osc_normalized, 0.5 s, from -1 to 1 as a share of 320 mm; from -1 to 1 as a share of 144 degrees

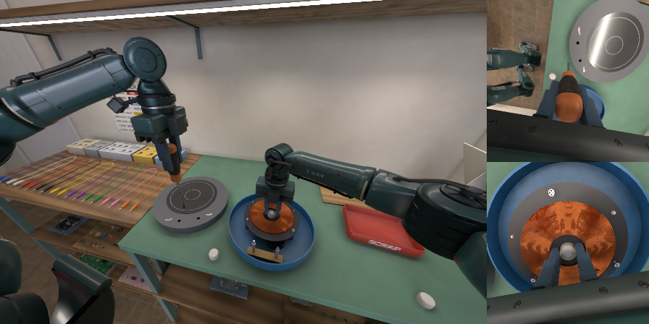R 504 77 68, 0 0 -100, 8 -100 0, 24. L 369 310 286, 0 0 -100, 99 11 0, 29. Base. Camera 114 32 487, 80 30 -51, 35 -94 0

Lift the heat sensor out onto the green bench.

[0.000, 0.001, 0.074, 0.000, 0.000, 0.000, 1.00, 0.000, 0.000, 0.000, 0.000, 0.000, 0.000, 1.00, 0.000, 0.000, 0.000]
